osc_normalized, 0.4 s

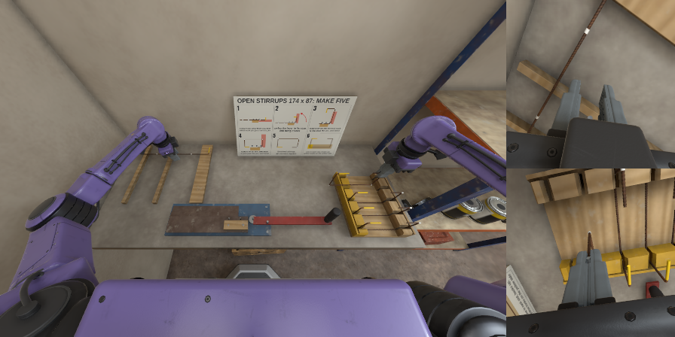R 467 -481 158, 0 1 -100, -100 0 0, 3. L 627 364 70, 21 1 -98, -91 -37 -20, 26. Base. Head 0 55. Camera 122 0 682, 57 0 -82, 0 -100 0

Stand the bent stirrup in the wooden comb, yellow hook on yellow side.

[-0.005, -0.310, -0.014, 0.000, 0.000, 0.000, 1.00, 0.190, 0.373, -0.027, 0.083, -0.020, -0.395, 0.46, 0.000, 0.000, 0.000, 0.000, 0.000]
